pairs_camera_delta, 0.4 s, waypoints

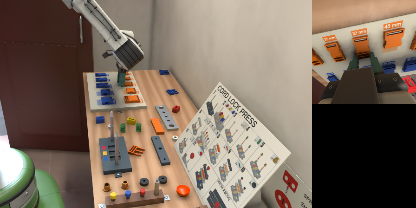R -178 -110 1554, -14 91 40, 25 42 -87, 36. Base. Camera 681, 6 -88 -47

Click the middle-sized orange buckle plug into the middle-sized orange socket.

position x=+1 y=+1 z=+0 rotation rx=+0.0 ry=+0.1 rz=+0.0 grip=-8 | base forward=+0 left=+1 turn_left=+0.0
